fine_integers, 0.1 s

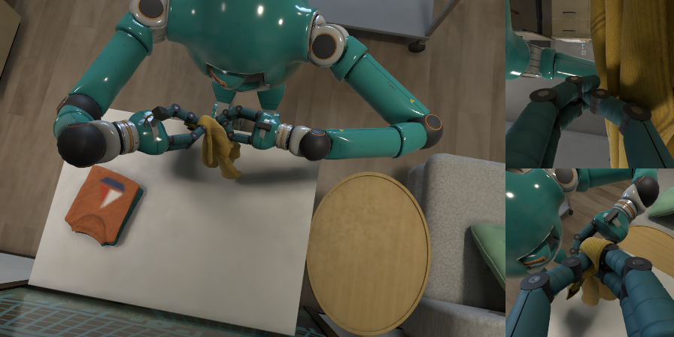R 392 -23 469, -48 64 -60, 79 61 2, 0, tips 0 -5 144, 12 4 148, -12 1 147. L 331 6 339, -17 -96 -22, 98 -17 -1, 0, tips 0 -3 142, 12 3 144, -12 3 144. Base. Camera 615 136 1179, -20 -4 -98, -17 99 -1
39167,-2262,46914,-9949,-20370,-5166,0,0,-525,14425,1152,401,14830,-1151,134,14710,33140,625,33870,15075,12700,-12179,0,0,-339,14222,1151,284,14398,-1152,306,14412,0,0,0

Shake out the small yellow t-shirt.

39168,-2290,46927,-9938,-20373,-5173,58,0,2348,12533,1152,-2434,13029,-1151,-2470,13080,33137,622,33873,15076,12698,-12179,0,0,-2640,12522,1152,2094,13198,-1151,2238,13174,-3,14,1
